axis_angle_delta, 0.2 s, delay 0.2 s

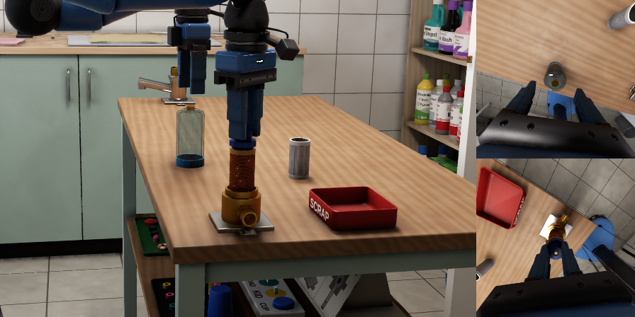R 553 111 154, 1 0 -100, -52 -85 0, 25. L 410 464 165, 0 0 -100, 44 -90 0, 75. Base. Camera 669 -1082 408, -10 96 -24, 99 11 3

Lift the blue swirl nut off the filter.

right position: -0.5 0.4 0.1; rotation: 0.00 0.01 1.00 47.5; gripper: 1.4
left position: -0.2 0.1 0.0; rotation: -0.93 -0.37 -0.05 0.2
base: 0.0 0.0 0.0
